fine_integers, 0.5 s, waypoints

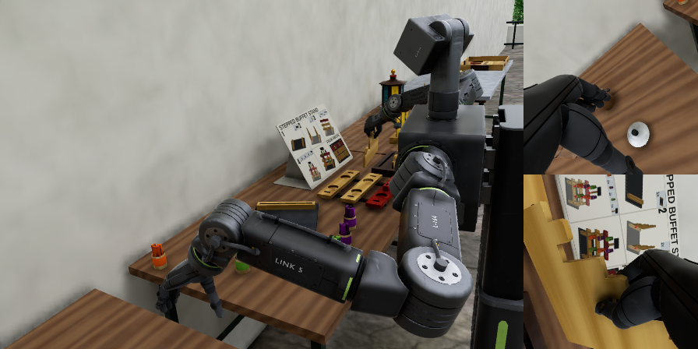R 360 -732 174, 13 -50 -86, 98 21 2, 1, tips 15 32 104, 17 47 106, 3 45 104, -10 42 101, -22 41 91. L 400 548 251, 0 0 -100, -100 0 0, 81, tips 13 10 103, 18 -89 104, 3 -90 105, -11 -90 102, -24 -88 86. Base. Camera -9 1044 728, 43 -83 -36, -90 -42 -9
35956,-73249,17411,16832,20738,-4443,97,1485,3232,10352,1743,4713,10629,262,4465,10446,-1014,4200,10143,-2212,4095,9144,39998,54849,25126,22217,-22207,-53,8060,1265,1033,10331,1774,-8905,10425,333,-8955,10524,-1054,-9009,10211,-2365,-8789,8573,0,0,0

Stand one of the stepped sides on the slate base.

40141,-59484,16965,12468,23346,-2577,0,1578,6726,8254,1537,2104,9226,362,3739,10042,-1000,3893,9946,-2205,4071,9135,39976,54855,25132,22218,-22209,-26,8060,1265,1033,10331,1774,-8905,10425,333,-8954,10524,-1054,-9009,10211,-2365,-8789,8573,-2,0,-1
